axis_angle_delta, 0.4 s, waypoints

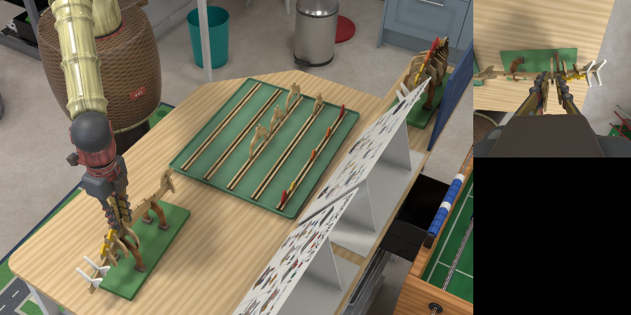R 681 -386 183, -1 1 -100, 36 -93 -1, 16. Base. Camera 1472 -710 1171, -53 47 -71, 69 72 -3

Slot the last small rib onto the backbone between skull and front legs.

position: 0.0 0.2 2.1
base: 0.0 0.0 0.0
